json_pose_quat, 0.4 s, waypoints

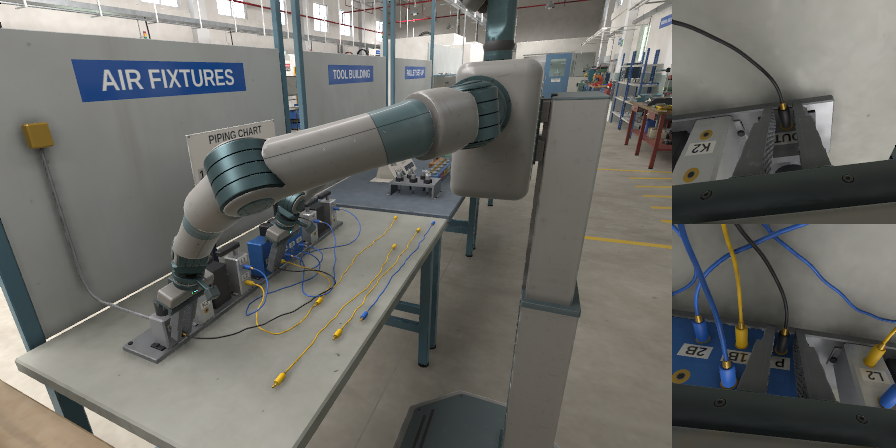R 689 95 878, 37 0 -93, -1 100 0, 23. L 692 486 877, 37 -1 -93, 0 100 -1, 23. Base. Camera -47 1017 1448, 44 -83 -35, -89 -46 -5
{"right": {"position": [0.689, 0.095, 0.878], "rotation": [0.190, -0.005, 0.982, -0.001], "gripper": 0.023}, "left": {"position": [0.692, 0.486, 0.877], "rotation": [0.187, -0.003, 0.982, -0.004], "gripper": 0.023}, "base": [0.000, 0.000, 0.000]}

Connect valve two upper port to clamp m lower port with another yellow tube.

{"right": {"position": [0.680, 0.094, 0.902]}, "left": {"position": [0.684, 0.486, 0.896], "rotation": [0.188, -0.003, 0.982, -0.005]}}
